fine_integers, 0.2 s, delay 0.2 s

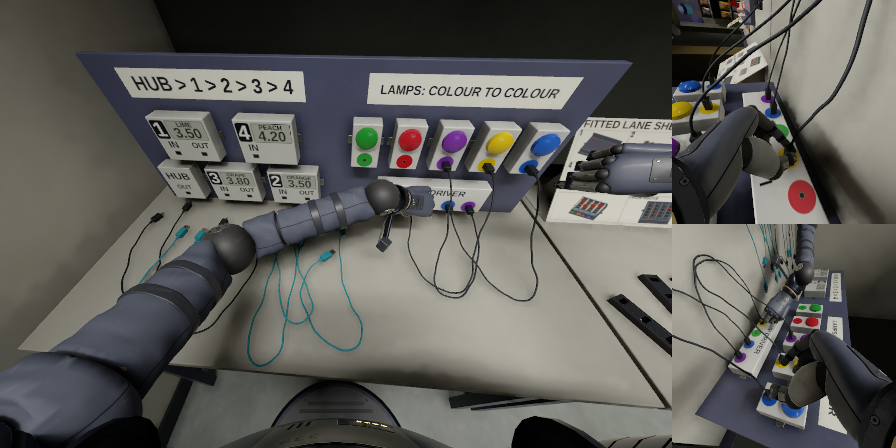R 470 -455 1062, 74 -5 -67, 7 100 0, 18, tips 15 24 124, 15 70 125, 6 43 74, -10 40 66, -22 39 59. L 593 -214 884, 73 -10 -68, 13 99 0, 3, tips 18 -34 124, 16 -58 125, 7 -45 63, -10 -43 56, -22 -42 51. Base. Head 0 48. Camera 129 -1 1331, 67 0 -74, 0 -100 0
46969,-45499,106217,835,23058,-389,1783,1510,2370,12393,1494,6990,12516,627,4315,7354,-1010,3987,6623,-2170,3944,5931,59293,-21380,88415,1496,23135,-715,271,1763,-3355,12362,1600,-5800,12521,665,-4454,6297,-993,-4301,5592,-2180,-4175,5122,0,0,0,8,8381

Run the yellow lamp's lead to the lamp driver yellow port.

46944,-45466,106243,833,23056,-393,1734,1526,2403,12395,1480,6948,12509,605,4298,7344,-1014,3979,6625,-2142,3943,5903,58977,-21388,88347,1446,23130,-670,0,2014,-6710,10738,2317,-2329,10531,662,-4406,6326,-1040,-4270,5594,-2119,-4100,5154,0,0,0,5,8377
